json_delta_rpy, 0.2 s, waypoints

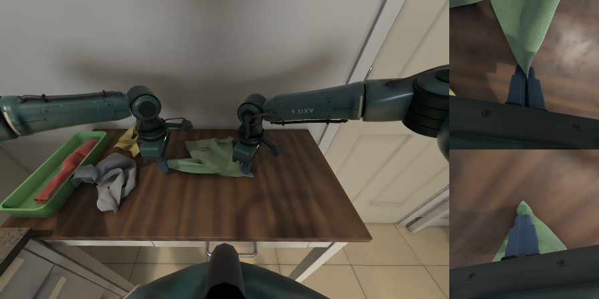R 483 -68 864, 0 -1 -100, -86 50 0, 0. L 475 179 888, 2 0 -100, -100 -4 -2, 2. Base. Head 0 42. Camera 113 0 1281, 74 0 -67, 0 -100 0

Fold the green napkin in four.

{"right": {"position": {"x": 0.2, "y": -0.1, "z": -1.1}, "rotation": {"roll": 0.0, "pitch": 0.1, "yaw": 0.0}, "grip": 0.04}, "left": {"position": {"x": -0.7, "y": 5.6, "z": 0.0}, "rotation": {"roll": -0.1, "pitch": 0.1, "yaw": -0.4}, "grip": 0.03}, "base": {"forward": 0.0, "left": -0.1, "turn_left": 0.0}}
